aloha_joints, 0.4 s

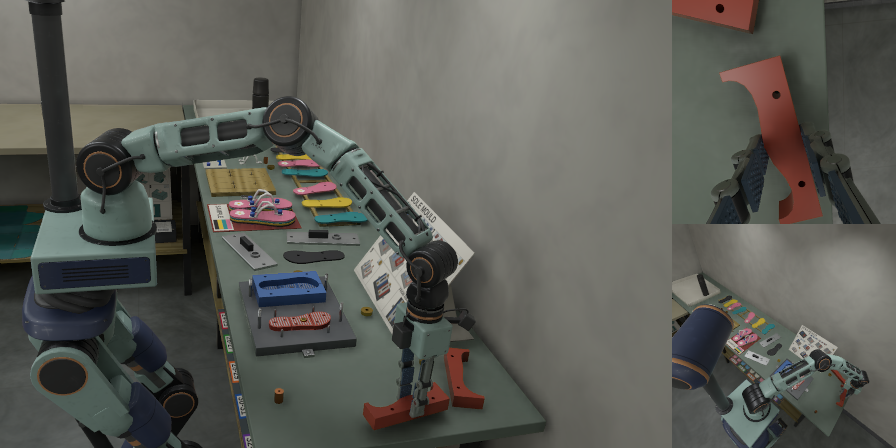R joints 20 68 -33 64 36 57 116, 542 -380 788, 0 -1 -100, 16 -99 1, 34. Torso joints 351. Base. Camera 96 -1235 1559, 28 87 -41, 96 -27 8
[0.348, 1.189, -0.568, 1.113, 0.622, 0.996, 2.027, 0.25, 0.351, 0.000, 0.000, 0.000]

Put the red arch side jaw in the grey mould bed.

[0.326, 1.074, -0.599, 1.142, 0.582, 1.081, 2.023, 0.17, 0.351, 0.000, 0.000, 0.000]
